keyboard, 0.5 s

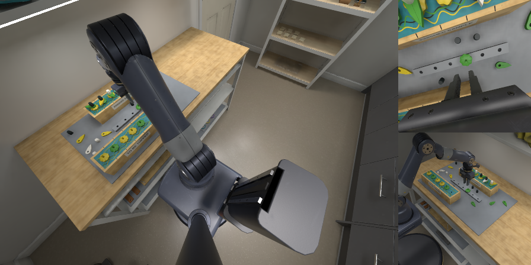R -360 561 508, 1 100 -1, 58 0 82, 22. Base. Camera 674, 0 88 47, 100 0 0

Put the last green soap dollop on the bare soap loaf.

> a5 f32 w15
